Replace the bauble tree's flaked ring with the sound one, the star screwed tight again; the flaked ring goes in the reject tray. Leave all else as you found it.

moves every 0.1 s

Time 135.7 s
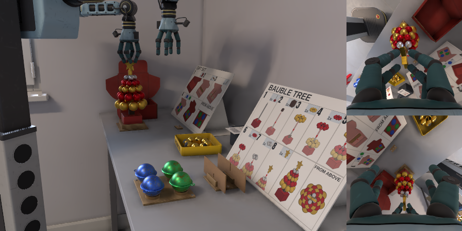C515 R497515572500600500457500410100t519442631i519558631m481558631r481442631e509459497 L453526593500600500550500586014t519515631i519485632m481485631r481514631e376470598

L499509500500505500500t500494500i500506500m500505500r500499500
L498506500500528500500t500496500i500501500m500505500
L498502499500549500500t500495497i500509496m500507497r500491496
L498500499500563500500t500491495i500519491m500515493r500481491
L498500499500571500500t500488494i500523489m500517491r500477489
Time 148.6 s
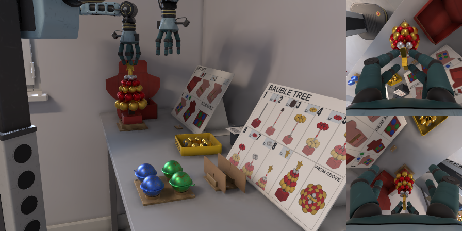C515 R497515572500600500457500410100t519442631i519558631m481558631r481442631e509459497 L453528593500600500546500589015t519515631i519484631m481485631r481517631e376468598

L498501499t500495500i500505500m500505500r500501500
Lt500495500i500500499m500505500
Lt500495500i500499500m500505500
Lt500500499m500505500
Lt500501499m500502500
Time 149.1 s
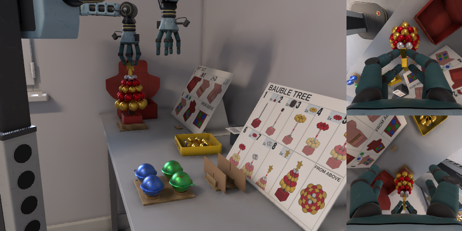C515 R497515572500600500457500410100t519442631i519558631m481558631r481442631e509459497 L453528593500600500546500589010t519511632i519484631m481491631r481518631e376468598

Lt500488494i500517492m500515492r500483493
Lt500477488i500532482m500529481r500467482
Lt500471482i500540471m500538469r500459471
Lm500537470r500460473
Li500539472r500461473
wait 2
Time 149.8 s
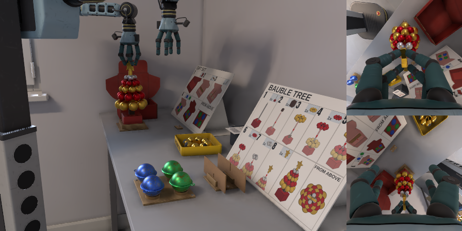C515 R497515572500600500457500410100t519442631i519558631m481558631r481442631e509459497 L453528593500600500546500589005t519509630i519487630m481493630r481514630e376468598

L498499499500514500500
L498499499500529500500
L498499499500547500500
L498499499500558500500
L498499499500565499500
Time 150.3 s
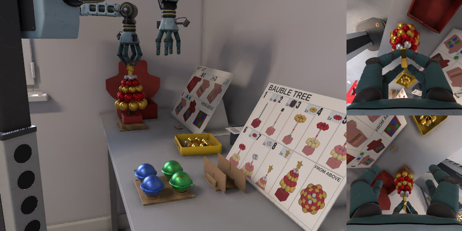C515 R497515572500600500457500410100t519442631i519558631m481558631r481442631e509459497 L453528593499600499579501561005t519509630i519487630m481493630r481514630e377468598

L499499499500568499500
L499499499500568499500
L499499499500568499500
L499499499500568499500
L499499499500569499500
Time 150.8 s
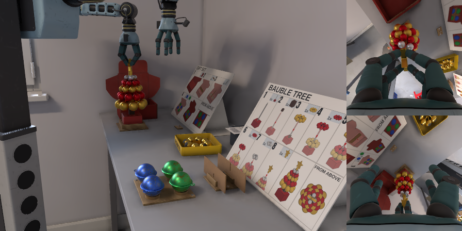C515 R497515572500600500457500410100t519442631i519558631m481558631r481442631e509459497 L453528593500600500595500468005t519508630i519487630m481493630r481514630e377467598

L499499499500569499500t499473484m500537469
L499499499500569500500
L499499499500568500500
L498499499500568500500
L498499499500568499500
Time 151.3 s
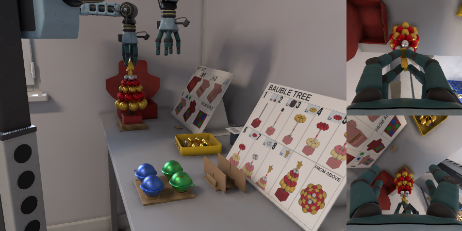C515 R497515572500600500457500410100t519442631i519558631m481558631r481442631e509459497 L453528593499600500524500403005t519509630i519487630m481493630r481514630e377467598

L498499499500569499500
L498499499500569500500
L498499499500568500500
L498499499500562500500
L498499499499555500500
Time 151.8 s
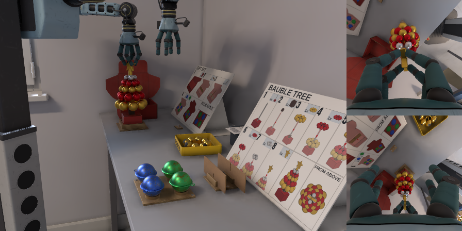C515 R497515572500600500457500410100t519442631i519558631m481558631r481442631e509459497 L453528593500600501433501426005t519508630i519487630m481493630r481514630e376467599

L498499499500545500500
L498499499500537500500
L498499499500529500500
L498499499500522500500
L498499499500513500500
